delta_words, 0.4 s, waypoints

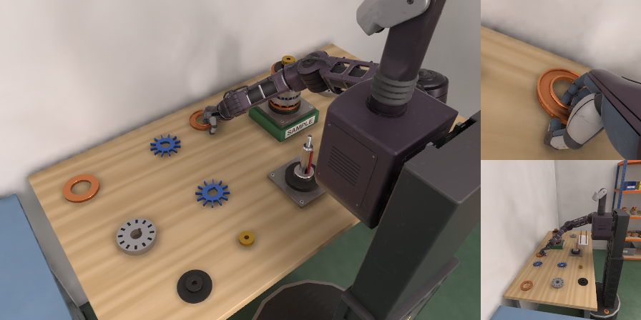R -115 892 1011, -30 95 -8, -38 -5 93, 13, tips 15 20 90, 15 55 92, 5 37 62, -9 34 55, -18 33 50. Base. Camera 891, 0 72 69, 100 0 0

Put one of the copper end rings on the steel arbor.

R down 1 tipaway 0 close 7t500507499i500495498m500500500r500500499l500500500 B500500500
